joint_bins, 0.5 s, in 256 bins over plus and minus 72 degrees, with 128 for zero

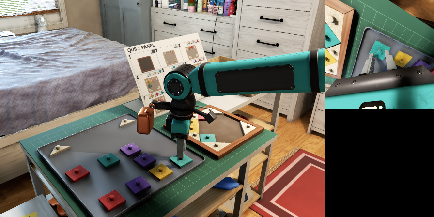R joints -22 2 103 0 75 -20, 625 224 907, 0 0 -100, -67 75 0, 30. Camera 92 699 1411, 71 -54 -45, -61 -79 -1

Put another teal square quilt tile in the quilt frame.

128 129 131 128 124 128 69
